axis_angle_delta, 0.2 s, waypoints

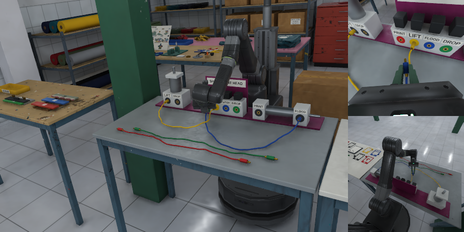R 495 -102 87, -67 -28 -68, -38 93 0, 14. Base. Camera 1736 579 684, -75 -53 -40, -54 83 -11

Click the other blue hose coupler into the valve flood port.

position: -1.8 2.5 -0.8; rotation: 0.05 -0.01 -1.00 9.5; gripper: 0.0
base: 0.0 0.0 0.0
